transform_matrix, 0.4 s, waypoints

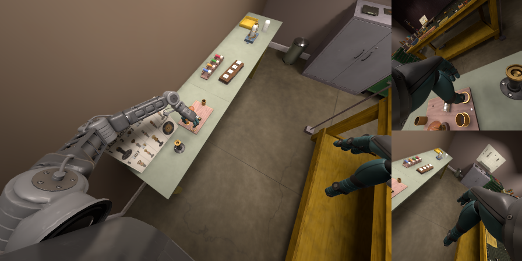R 421 -185 1467, 0 0 -100, 100 0 0, 96, tips 15 -12 123, 21 106 124, 4 106 125, -13 107 122. L 514 291 1005, 0 -1 -100, -25 97 -1, 45, tips 15 -16 124, 24 -77 125, 6 -76 125, -10 -40 66. Base. Camera 210 34 1748, 35 24 -91, 57 -82 0
right matrix: 0.000 1.000 0.000 0.421 1.000 0.000 0.000 -0.185 0.000 0.000 -1.000 1.467; gripper: 0.096; thumb: 0.015 -0.012 0.123; index: 0.021 0.106 0.124; middle: 0.004 0.106 0.125; ring: -0.013 0.107 0.122
left matrix: -0.968 -0.250 -0.001 0.514 -0.250 0.968 -0.007 0.291 0.002 -0.007 -1.000 1.005; gripper: 0.045; thumb: 0.015 -0.016 0.124; index: 0.024 -0.077 0.125; middle: 0.006 -0.076 0.125; ring: -0.010 -0.040 0.066
base: 0.000 0.000 0.000

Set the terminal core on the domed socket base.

right matrix: 0.000 1.000 -0.001 0.421 1.000 0.000 0.000 -0.185 0.000 -0.001 -1.000 1.467
left matrix: -0.968 -0.250 -0.002 0.514 -0.250 0.968 -0.006 0.291 0.003 -0.006 -1.000 1.005; middle: 0.005 -0.076 0.125; ring: -0.010 -0.040 0.065
base: 0.108 0.004 -0.003
